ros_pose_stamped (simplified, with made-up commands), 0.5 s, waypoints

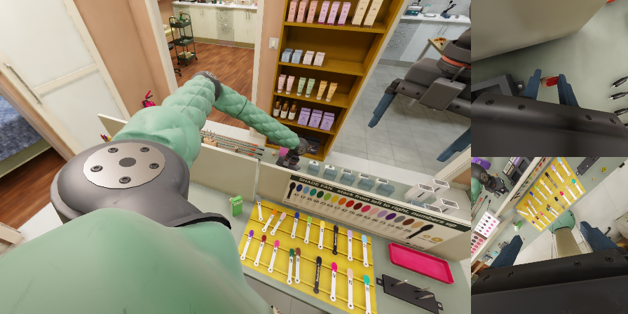R 537 91 1447, 0 0 -100, 0 -100 0, 110. L 651 401 878, -42 -2 -91, -4 100 -1, 32. Base. Head 53 46. Camera 115 69 1678, 41 55 -73, 80 -60 -1
right_pose: {position: {x: 0.5373, y: 0.0911, z: 1.4469}, orientation: {x: 1.000, y: -0.001, z: -0.001, w: 0.001}}
right_gripper: {position: 0.1100}
left_pose: {position: {x: 0.6514, y: 0.4005, z: 0.8782}, orientation: {x: 0.021, y: -0.976, z: 0.007, w: 0.216}}
left_gripper: {position: 0.0316}
base: {forward: 0.0000, left: 0.0000, turn_left: 0.000}
head: {pan: 0.924, tilt: 0.804}

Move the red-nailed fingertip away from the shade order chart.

right_pose: {position: {x: 0.5363, y: 0.0917, z: 1.4473}, orientation: {x: 1.000, y: -0.001, z: -0.002, w: 0.001}}
left_pose: {position: {x: 0.6373, y: 0.4802, z: 0.8618}, orientation: {x: -0.152, y: -0.966, z: -0.032, w: 0.206}}
left_gripper: {position: 0.0267}
head: {pan: 0.923, tilt: 0.802}
